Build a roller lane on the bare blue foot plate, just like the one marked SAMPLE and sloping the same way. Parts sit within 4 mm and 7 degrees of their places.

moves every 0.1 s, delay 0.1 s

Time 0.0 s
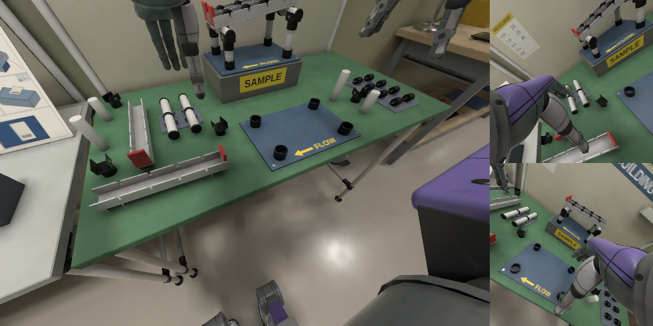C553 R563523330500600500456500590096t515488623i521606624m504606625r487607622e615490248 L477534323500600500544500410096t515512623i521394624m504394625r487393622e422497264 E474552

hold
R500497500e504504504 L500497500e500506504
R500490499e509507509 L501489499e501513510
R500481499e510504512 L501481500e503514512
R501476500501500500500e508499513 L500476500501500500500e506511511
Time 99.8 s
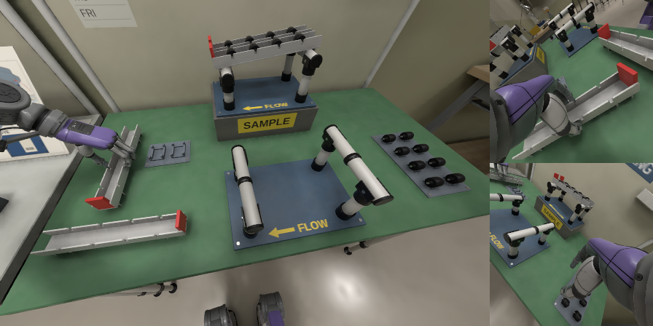C553 R613546293500600500452500588028t515517624i515576626m506543574r490540566e615504201 L409595322500600500402500483043t515482624i524425625m506425626r490460566e385539249 E489552

Lt501490498i499506499m500506498r500500499
Lt502478495i499512498m499512496r500500497
Lt503469491i499516496m499516495
Lr500500497
Lt502470491i498516496m500516495r500500497
Lr500500497
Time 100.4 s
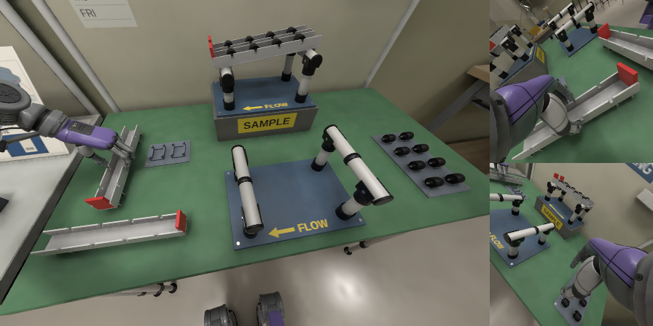C553 R613546293500600500452500588028t515517624i515576626m506543574r490540566e615504201 L409595322500600500402500483038t515480624i524427625m506427625r490460563e385539249 E489552

Lr500500497
L500497500
L503486499500501500500r500499497
L508473498500503500500
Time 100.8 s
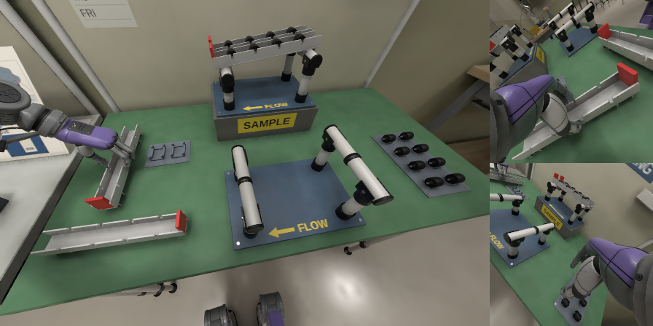C553 R613546293500600500452500588028t515517624i515576626m506543574r490540566e615504201 L409595322500600500402500483038t515480624i523427625m507427625r490460559e385539249 E489552

L522467494501509500500
L537466491501514500500t503469491i499515497r499499499e501487504
L545470489501517500500e503488508
L546474488501518500500e505491511
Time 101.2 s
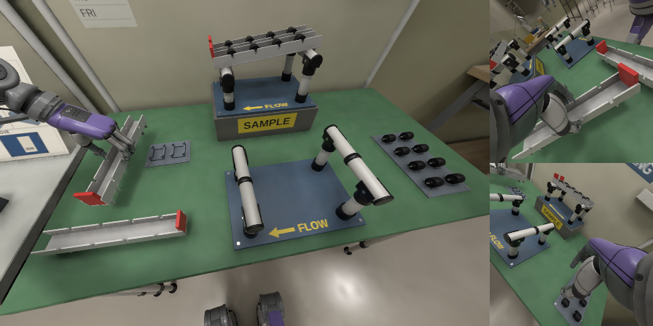C553 R613546293500600500452500588028t515517624i515576626m506543574r490540566e616504201 L418582320500600501400500495038t515480624i524427625m507427625r490458557e385534250 E489552

L547475488501518499500e507492514
L547474488501518499500e509492516
L548475487501518499500e512492520
L548476487501518499500e514492522
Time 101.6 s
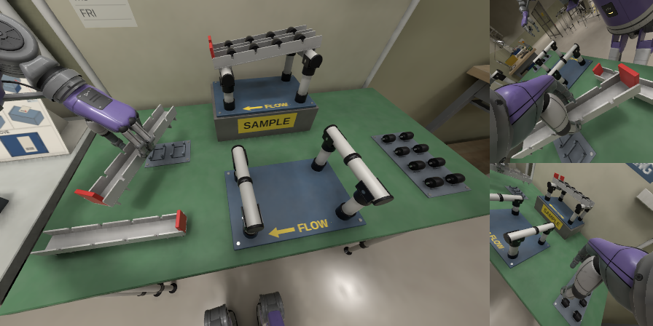C553 R613546293500600500452500588028t515517624i515576626m506543574r490540566e616504201 L438571315500600503402500522038t515480624i524427625m507427625r489458556e387531255 E489552

L549480488501519499500e517492524
L549483488501519499500e521493527
L548487488501518499500e523495527
L549491487501519499500e526497528
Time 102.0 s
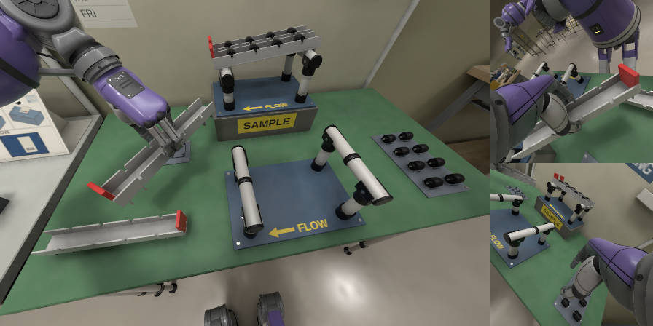C553 R613547293500600500452500588028t515517624i515576626m506543574r490540566e615505201 L459563310502600505412499548038t515480624i524427625m507427625r489458556e395527266 E489552

L549493487501519498500e528497527
L548493487501518498500e531497526
L548494487501518499500e535497526
L550494487501519499500e540495526
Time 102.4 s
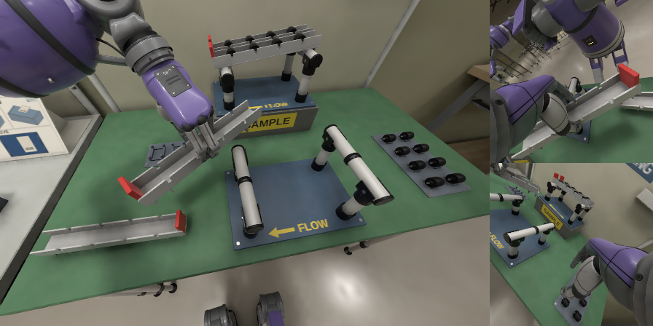C553 R613546293500600500452500588028t515517624i515576626m506543574r490540566e615504201 L480559304505600506429500570038t515480624i524427625m507427625r489458556e407526277 E489552

L548494488500519498500e543495524
L549493488501519498500e545496521
L548494488501518498500e547497518
L549495488501518498500e550496515
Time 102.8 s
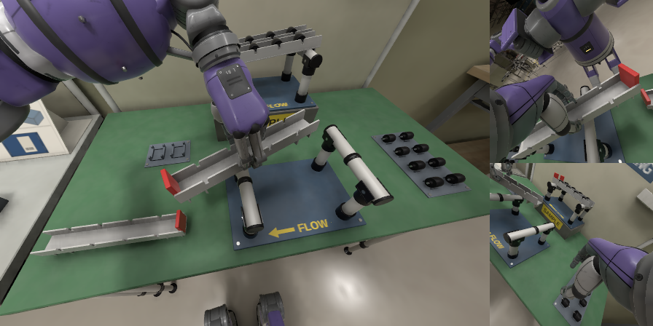C553 R613546293500600500452500588028t515517624i515576626m506543574r490540566e615504201 L502557298508600505452500588038t515480624i524427625m507427625r489458556e426524288 E489552

L548499488500518498500e553496512
L544502488500517499500e549492507
L531507492501512499500e534491503
L516510496501506499500e515492500
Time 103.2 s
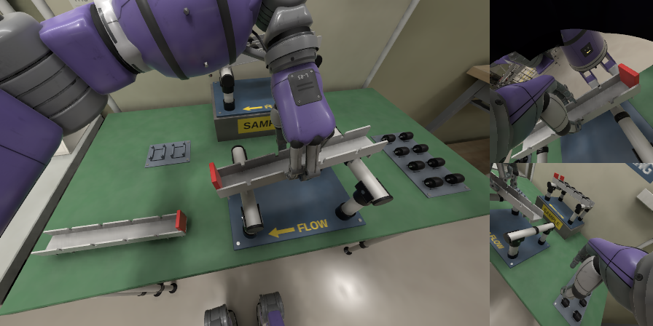C553 R613547293500600500452500588028t515517624i515576626m506543574r490540566e615504201 L522556293511599502477501597038t515480624i524427625m507427625r489458556e448522293 E489552

L505507498e505495500
Le500498500
L500500500
hold
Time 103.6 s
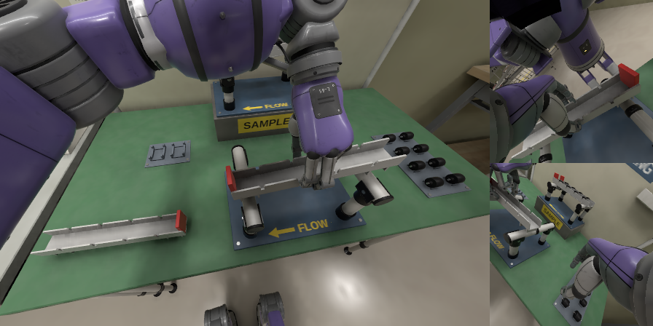C553 R613546293500600500452500588028t515517624i515576626m506543574r490540566e616504201 L526559292512599502482500598038t515480624i524427625m507427625r489458556e452519293 E489552

hold
L499501500
L499503500500500501500
L500505500
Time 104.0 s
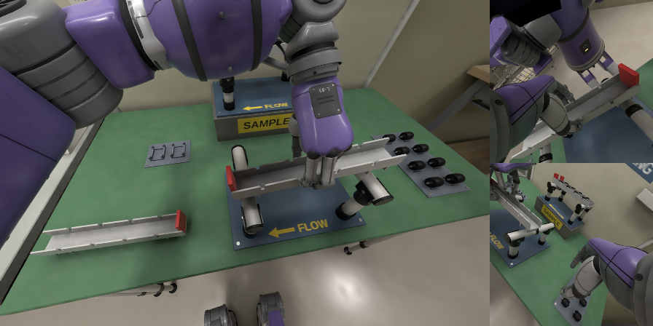C553 R613546293500600500452500588028t515517624i515576626m506543574r490540566e615504201 L526560292512599502482500598038t515480624i524427625m507427625r489458556e452520293 E489552

L500505500t504469490r500499499
L500505500
L500505500
L500505500
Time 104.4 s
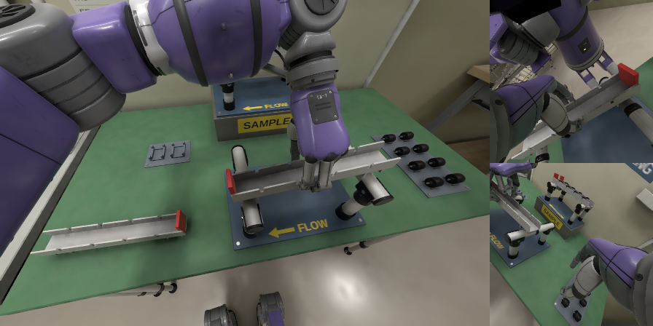C553 R613546293500600500452500588028t515517624i515576626m506543574r490540566e615504201 L526562292511599502482500598038t516480624i524427625m507427625r489457555e452521293 E489552

L500505500
L499505500
L499504500
L500504500i498516496m499515496
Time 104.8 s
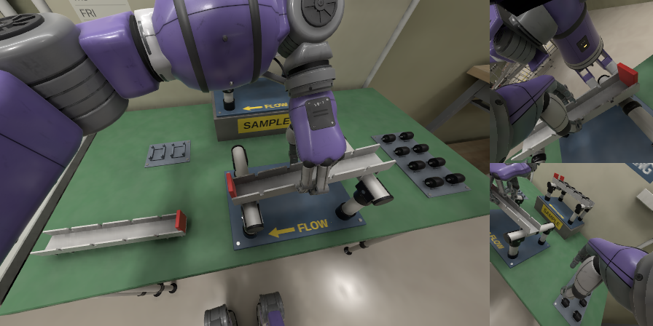C553 R613546293500600500452500588028t515517624i515576626m506543574r490540566e615504201 L526564292511599502482500598038t516480624i524427625m507427625r489457555e452522293 E489552

L501504500
L500503500
hold
L500499500
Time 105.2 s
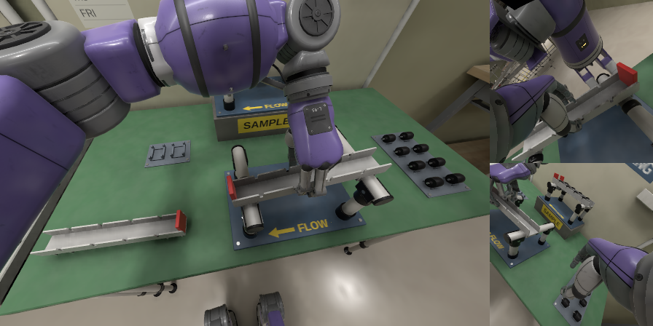C553 R613546293500600500452500588028t515517624i515576626m506543574r490540566e615504201 L526566292511599502482500598038t516480624i524427625m507427625r489457555e452524294 E489552

hold
hold
hold
hold
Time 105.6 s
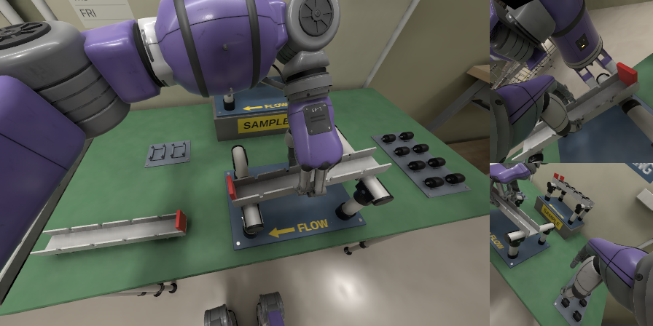C553 R613546293500600500452500588028t515517624i515576626m506543574r490540566e615504201 L526566292511599502482500598038t516480624i524427625m507427625r489457555e452524294 E489552

hold
L500500500500501500500t501481496i499510498m499509498
Lt500497500i500502500m500502500
L500498500500501500500t500501500i500499500m500499500
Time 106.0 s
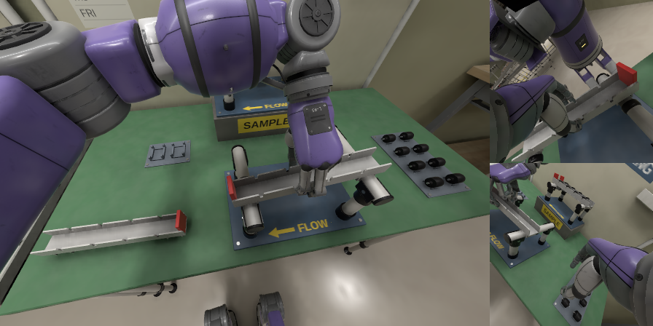C553 R613546293500600500452500588028t515517624i515576626m506543574r490540566e615504201 L526566292512599502483500599039t516480624i524426625m506426626r489457555e452524294 E489552

L500496500t500501500i500498500m500498500e502494500
L500490500t500501500i500498500m500498500
L500487500t500502500i500498500m500498500
L500491500i500498500
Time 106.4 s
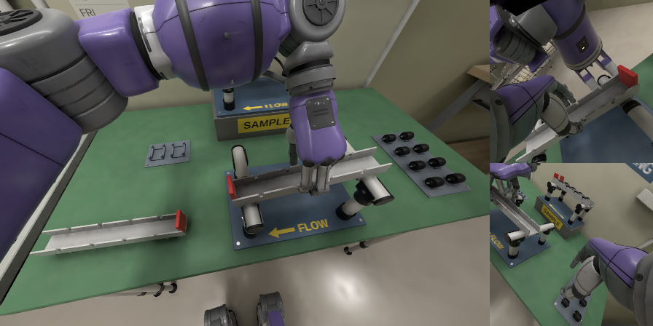C553 R613546293500600500452500588028t515517624i515576626m506543574r490540566e615504201 L526563292512599502484500599044t516483624i524424626m506424626r489457555e452522293 E489552

Lt500502500i500499500r500501503
Lt499500500r501503506
Li500501500r501502507
L500498500r500501506
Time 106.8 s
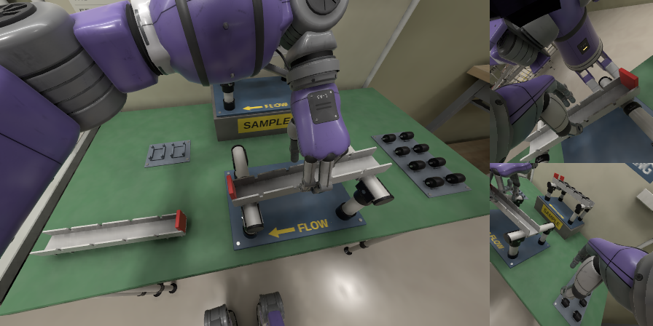C553 R613546293500600500452500588028t515517624i515576626m506543574r490540566e615504201 L526562292512599502484500599046t516484624i524423626m506423626r490459560e452521293 E489552

L500487500r500500504e500487498
L500477500r500500503e502475497
L500475500e501478496
L500481500e503488498
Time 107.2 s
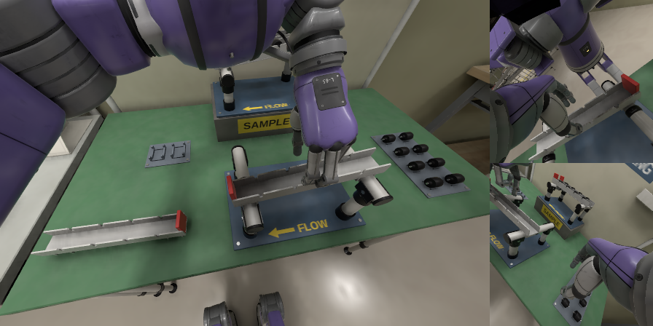C553 R613547293500600500452500588028t515517624i515576626m506543574r490540566e615504201 L526556292511599502483500599046t515484624i524423626m506423626r490459565e453515293 E489552

L500488500
hold
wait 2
B496496500
B489489500
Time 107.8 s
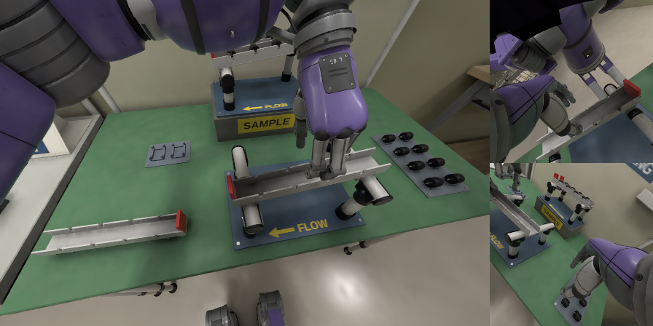C553 R613547293500600500452500588028t515517624i515576626m506543574r490540566e615505201 L526552292512599502484500599046t515484624i524423626m506423626r490459566e453512292 E489552

B482481500
R504500498500500500500 B476475500
B472470500
B470468500
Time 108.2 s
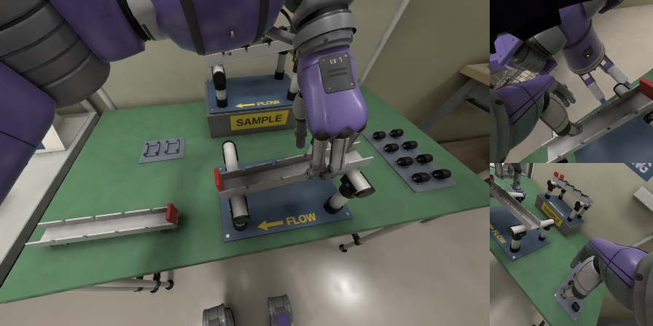C553 R613546293500600500452500588028t515517624i515577626m506543574r490540566e616504201 L526552292512599502484500599046t515484624i524423626m506423626r490459566e453512292 E489552

B470468499
B471470499
B475474500
R499500500 B481480500
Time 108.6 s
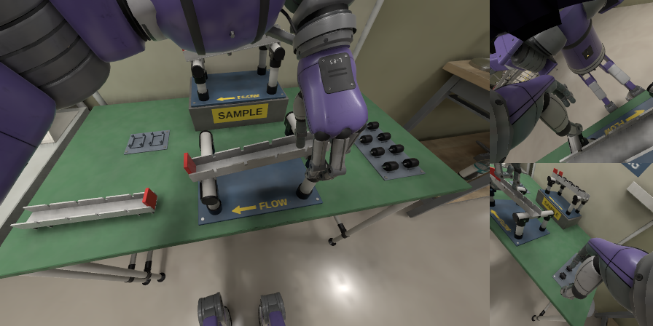C553 R613547293500600500452500588028t515517624i515577626m506543574r490540566e615504201 L526552292511599502484500599046t515484624i524423626m506423626r490459566e453512292 E489552

B488488500
B495495500
hold
hold
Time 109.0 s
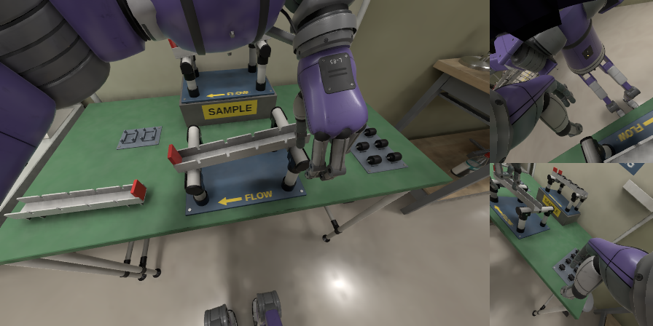C553 R613547293500600500452500588028t515517624i515577626m506543574r490540566e615505201 L526552292511599502484500599046t515484624i524423626m506423626r490459566e453512292 E489552

hold
hold
hold
hold
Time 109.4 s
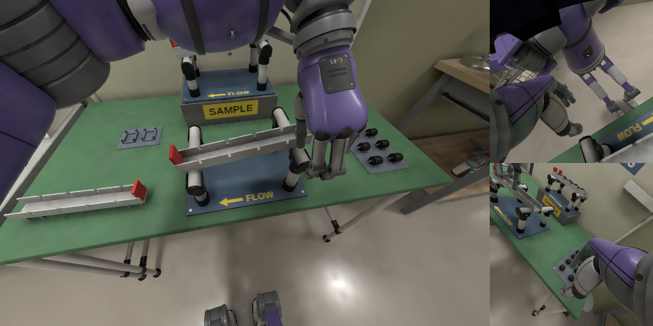C553 R613547293500600500452500588028t515517624i515577626m506543574r490540566e615504201 L526552292511599502484500599046t515484624i524423626m506423626r490459566e453512292 E489552

hold
R500505514500501500500 L485499500t500505500i500494500m500495499
R500511528500503500500 L469498500500500501500t500508500i500491500m500492499
R499518540500504500500 L456500502e462501496
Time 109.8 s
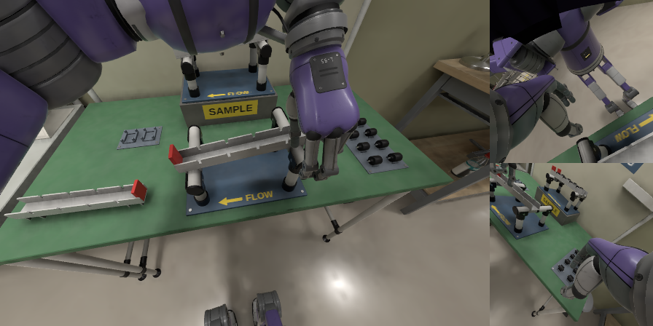C553 R613548297500600500453500588028t515517624i515577626m506543574r490540566e616504203 L522551292511599502483500599051t515486624i524420626m506420625r490459566e450513292 E489552

R499523547500505500500 L448502502499500501500m500496500e454501492
R499525549500505500500 L445504501499501502500e453503489
R499526549501506499500 L444504501e456504487
R499527550501506499500 L444504501499501502500e456505484
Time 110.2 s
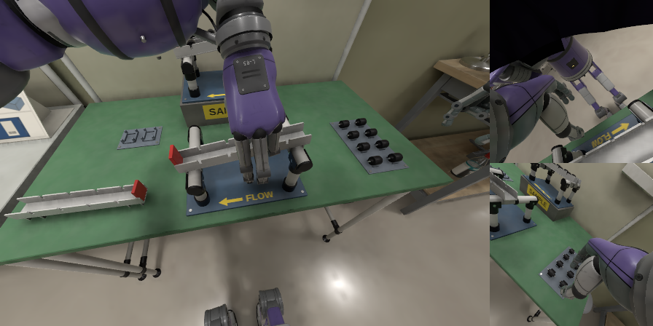C553 R613558317499600499460500591028t515517624i515577626m506543574r490540566e622505220 L500553293510600502484500599062t515491624i524415626m506415625r490459566e432513289 E489552

R499525549501505500500 L444504501499500502500e459504482
R500525549501505500500 L445504501500500503500
R500527550501505499500 L444504501
R499527550501506499500 L444504501499501502500e467505477
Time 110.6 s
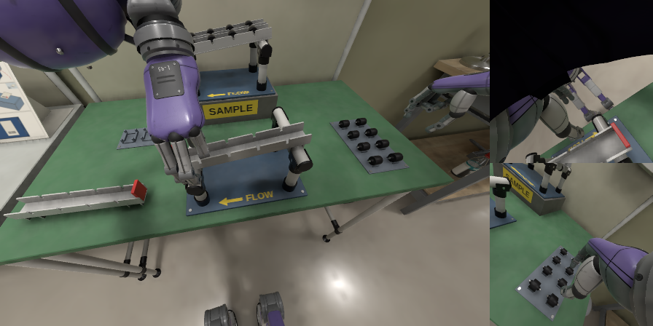C553 R613569338499600499467500594028t515517624i515577626m506543574r490540566e626513240 L475554293507600502484499599062t515492624i524415626m506415625r490459566e413516281 E489552

R499526550501506499500 L444506501499501502500
R500526551501506499500 L445511501e471504474
R501525549501505499500 L448518501500500503500e476496475
R500526548501505499500 L449523501e479494476
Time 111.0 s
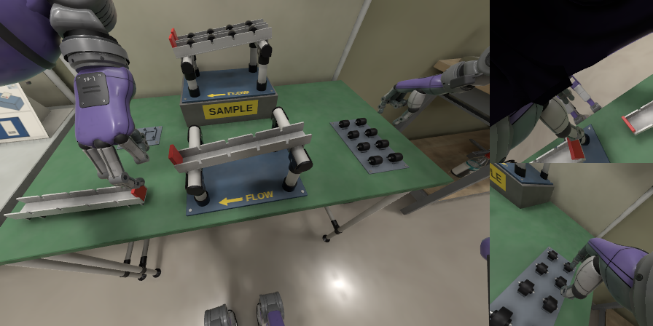C553 R613580359499600500475500597028t515517624i515577626m506543574r490540566e623533260 L452558293506600501485500599062t515492624i524415626m506415625r490459566e399519270 E489552

R499525544500505499500 L450526501499500502500
R499521533500504499500 L449527501499501502500
R499514520 L450527501500501502500
R501507508e495503507 L452526501e490491483
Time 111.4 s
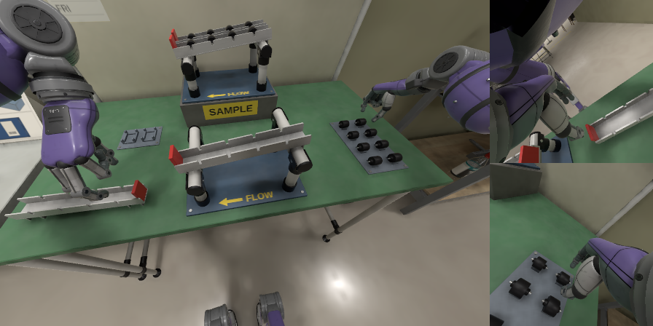C553 R613591375499600499480501598028t515517624i515577626m506543574r490540566e612546278 L430570294503600500486501599062t515492624i524415626m506415625r490459566e391521259 E489552

L453526500500500502500e493488487
L453525501500500503500
L456526501
L468522501
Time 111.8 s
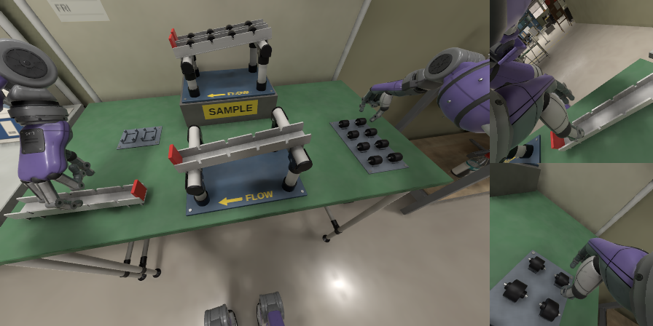C553 R613591376500600500480500598028t515517624i515577626m506543574r490540566e610546280 L409581294501600500486501599062t515492624i524415626m506415625r490459566e387520253 E489552

L482515500
L493508501
R500500500
hold
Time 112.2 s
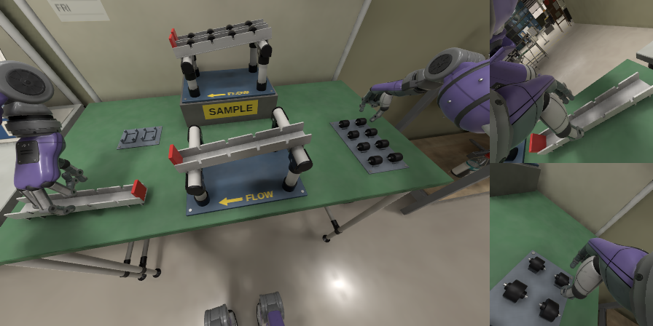C553 R613591376500600500480500598028t515517624i515577626m506543574r490540566e610546280 L402586294501600500486500599062t515492624i524415626m506415625r490459566e385524252 E489552

L500500500500500501500
L500501500t500497500i500502500m500503500
L500506500t500495500i500505500m500505500
L500512500t500495500m500505500
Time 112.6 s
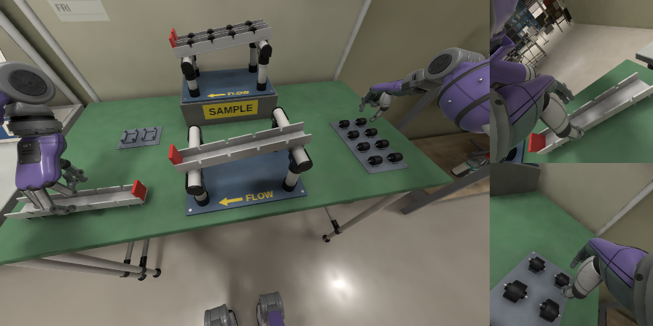C553 R613591376500600500480500598028t515517624i515577626m506543574r490540566e610546280 L402587294500600500486500599059t515490624i524416626m506416625r490459566e385524252 E489552

L500516500t500496500i500505500m500505500
L500517500t500496500i500505500m500505500
L500514500t500496500i500505500m500505500
L500510500t500496500i500505500m500505500
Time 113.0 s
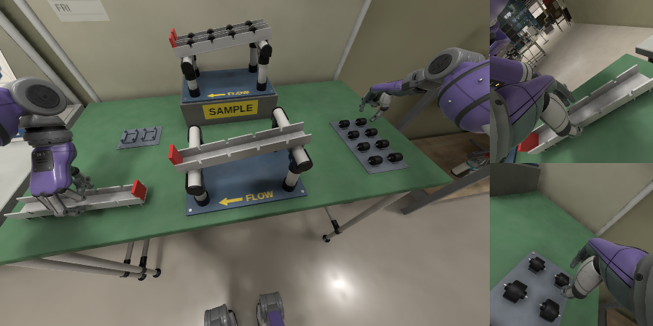C553 R613591376500600500480500598028t515517624i515577626m506543574r490540566e610546280 L402593294500600500486500599047t515485624i524422626m506423625r490459566e386526253 E489552

Lt500501500i500506500m500505500
Li500506500m500505500
Lt500499500i500501500m500501500
L500500500t501485498i499504499m500503499r500500499
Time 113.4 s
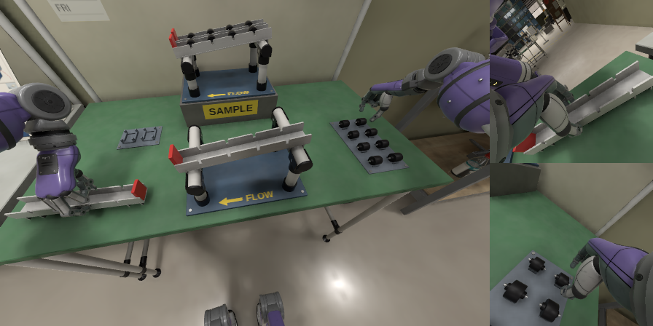C553 R613591376500600500480500598028t515517624i515577626m506543574r490540566e610546280 L402595294500600500486500599042t515486625i524428626m506428625r490459566e386527253 E489552

Lt502473494i499509497m500508497r500500497
Lt502467491i498515496m499514495
Lr500500497
Lt502469491i498517496m499516495r500500497
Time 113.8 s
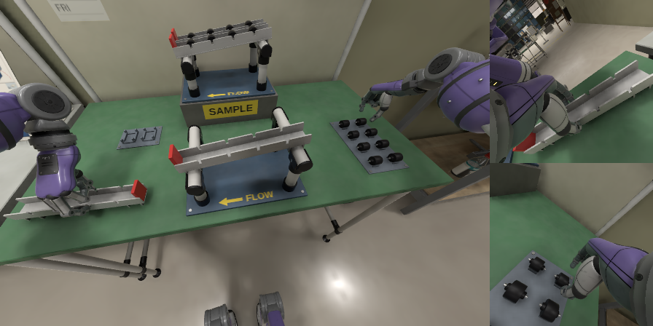C553 R613591376500600500480500598028t515517624i515577626m506543574r490540566e610546280 L402595294500600500486500599038t515481624i524428625m506428625r490459563e386527253 E489552

hold
Lr500500497
L501498500
L503486501500498500500t503468491r500499497e500491499
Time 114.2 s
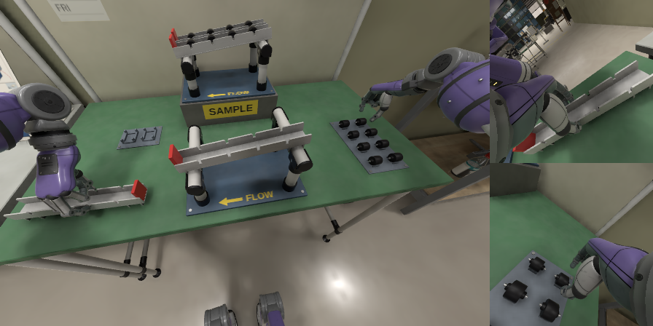C553 R613591376500600500480500598028t515517624i515577626m506543574r490540566e610546280 L402595294500600500486500599038t515481624i523428625m506428625r490459559e386527253 E489552

L506474502500494500500e500487499
L512471505500488500500
L516475506500484501500r500499499
L519478507500482501500
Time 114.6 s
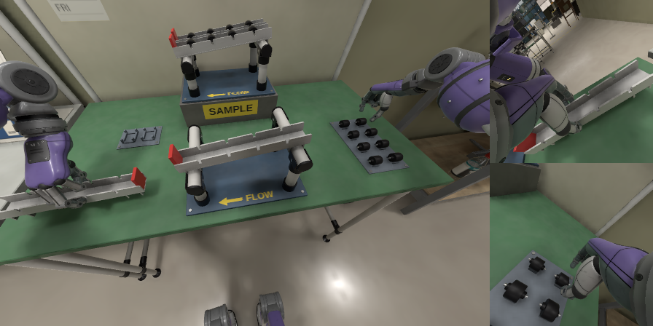C553 R613591376500600500480500598028t515517624i515577626m506543574r490540566e610546280 L406585296500600500473500596038t515481624i523428625m506428625r490458557e386523253 E489552

L519482507500481500500
L519484507500481500500
L519484507499480500500
L519484507499481500500e501492501
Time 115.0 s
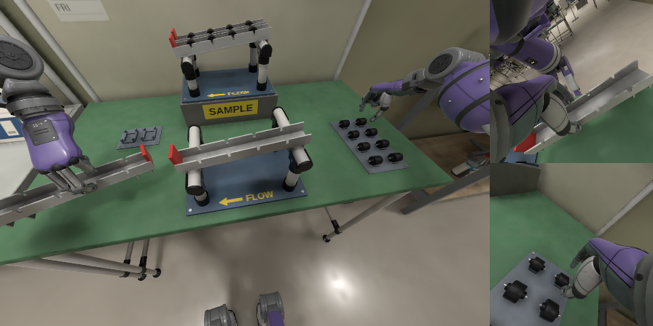C553 R613591376500600500480500598028t515517624i515577626m506543574r490540566e611546280 L414578299498600499447500585038t515481624i523428625m506428625r490458556e387521253 E489552

L519484507500481500500e500492500
L519484507500481501500e501493499
L518484507500481500500e500493498
L518483507500482500500
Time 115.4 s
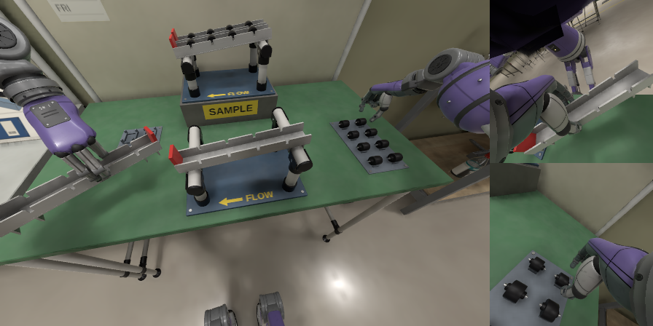C553 R613591376500600500480500598028t515517624i515577626m506543574r490540566e610546280 L422571302498600498425500566038t515481624i523428625m506428625r490458556e387518253 E489552

L518483507499482500500
L519483508499481500500
L519484508500480500500
L519484507500480500500
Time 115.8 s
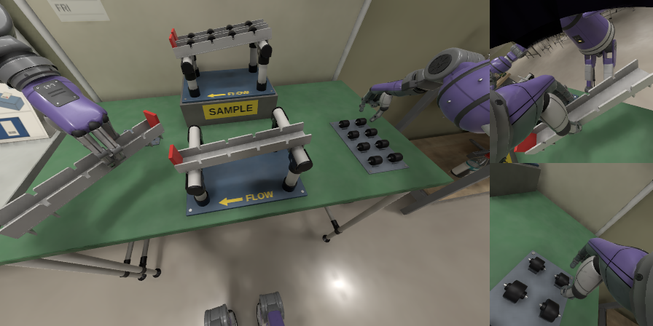C553 R613591376500600500480500598028t515517624i515577626m506543574r490540566e610546280 L430564305498600496410500543038t515481624i523428625m506428625r490458556e387516252 E489552

L519483506500481500500e500490496
L518484506499482500500e500491496
L519484507499481499500e500492496
L519484507500481499500e500492496
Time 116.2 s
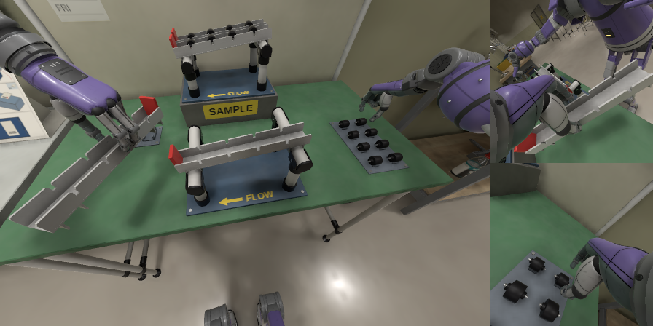C553 R613591376500600500480500598028t515517624i515577626m506543574r490540566e610546280 L438557308499600494401500515038t515481624i523428625m506428625r490458556e387513251 E489552

L518483507500481500500e501489496
L518484507500481500500
L519487507499481500500
L519489507499481499500
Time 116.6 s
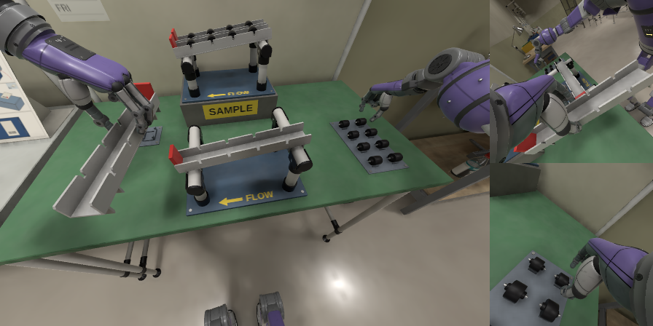C553 R613591376500600500480500598028t515517624i515577626m506543574r490540566e610546280 L446551311500600494401500486038t515481624i523428625m506428625r490458556e387508250 E489552

L518492507500481499500
L518495507500481500500
L519496507500481500500
L518498506500482499500
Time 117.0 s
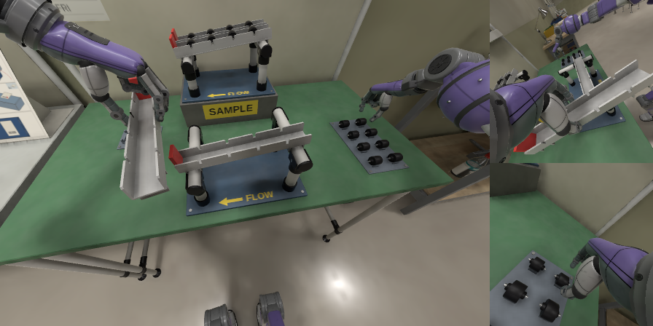C553 R613591376500600500480500598028t515517624i515577626m506543574r490540566e610546280 L455548314502600493409499459038t515481624i523428625m506428625r490458556e389505249 E489552

L518499506499481499500e504493502
L518499507499481499500e505496506
L519499507500481499500e506495507
L519499507500481499500e507495508
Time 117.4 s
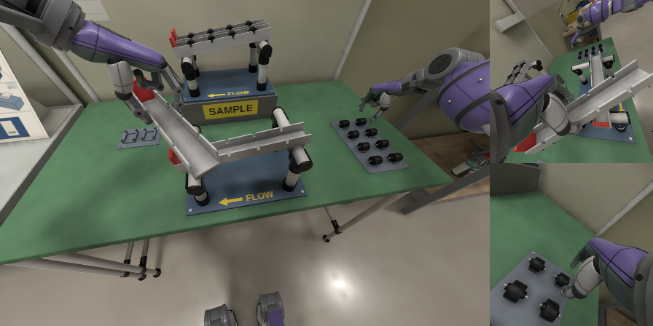C553 R613591376500600500480500598028t515517624i515577626m506543574r490540566e610546280 L463548317506600493424500435038t515481624i523428625m506428625r490458556e390502251 E489552

L519499507500481500500e509493510
L519499506500480500500e510495512
L519499506500480499500
L518500507499481499500
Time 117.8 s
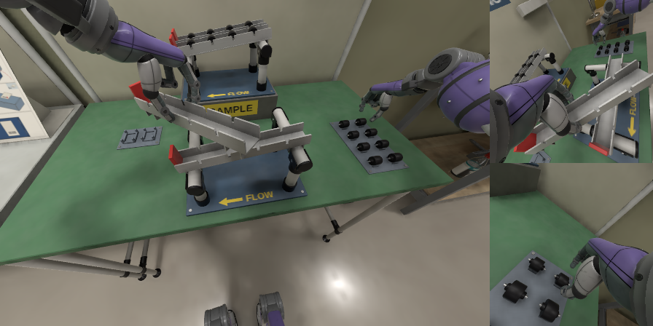C553 R613591376500600500480500598028t515517624i515577626m506543574r490540566e610546280 L471548320508600495446500416038t515481624i523428625m506428625r490458556e394499255 E489552

L518499507500481499500e515493515
L519500506500481499500e517495517
L519500506500481499500e521489516
L519499507500481499500t502468490r500499499e523488516
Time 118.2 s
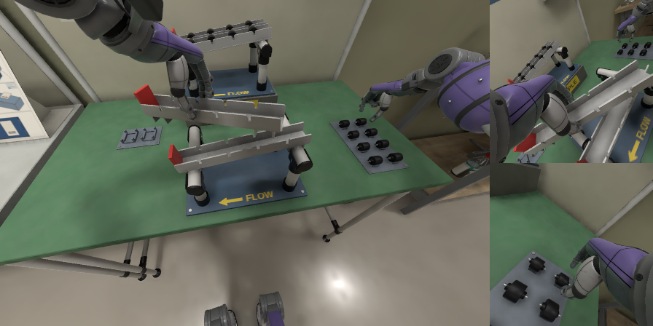C553 R613591376500600500480500598028t515517624i515577626m506543574r490540566e611546280 L479548323510599497471500404038t515481624i523428625m506428625r490458556e401496261 E489552

L519500507500481499500e523496519
L519502506500480499500e525497520
L519505506500481499500e528494518
L518514506500483499500e528496518
